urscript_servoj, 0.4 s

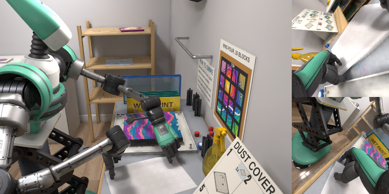R joints 10 60 -6 123 97 -90 -74, 336 -228 27, 0 0 -100, -33 94 0, 27, tips 14 18 124, 15 75 126, 6 43 74, -10 41 66, -21 39 60. L joints 74 4 -72 74 54 -57 -17, 558 -163 27, 26 6 -96, -22 98 0, 20, tips 15 -21 125, 16 -69 125, 6 -43 74, -10 -40 66, -22 -39 60. Torso joints 178. Base. Camera 443 -943 613, 4 92 -39, 100 -5 -2
servoj([0.1796, 1.0517, -0.1069, 2.1501, 1.6899, -1.5714, -1.2961]) # right
rq_move(184) # right
set_thumb([0.014, 0.018, 0.124]) # right
set_index([0.015, 0.075, 0.126]) # right
set_middle([0.006, 0.043, 0.074]) # right
set_ring([-0.010, 0.041, 0.066]) # right
set_little([-0.021, 0.039, 0.060]) # right
servoj([1.2966, 0.0689, -1.2595, 1.2939, 0.9423, -0.9891, -0.2977]) # left
rq_move(202) # left
set_thumb([0.015, -0.021, 0.125]) # left
set_index([0.016, -0.069, 0.125]) # left
set_middle([0.006, -0.043, 0.074]) # left
set_ring([-0.010, -0.040, 0.066]) # left
set_little([-0.022, -0.039, 0.060]) # left
set_torso([0.178])
set_base([0.000, 0.000, 0.0000])

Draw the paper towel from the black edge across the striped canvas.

servoj([0.1851, 1.0494, -0.1159, 2.1449, 1.6818, -1.5717, -1.2965]) # right
rq_move(229) # right
set_thumb([0.015, 0.024, 0.125]) # right
set_index([0.016, 0.067, 0.125]) # right
servoj([1.2946, 0.0677, -1.2593, 1.2882, 0.9444, -0.9829, -0.3034]) # left
rq_move(229) # left
set_thumb([0.015, -0.029, 0.124]) # left
set_index([0.015, -0.063, 0.125]) # left
set_middle([0.006, -0.043, 0.073]) # left
set_ring([-0.010, -0.040, 0.065]) # left
set_little([-0.021, -0.039, 0.060]) # left
set_base([0.000, 0.000, -0.0001])
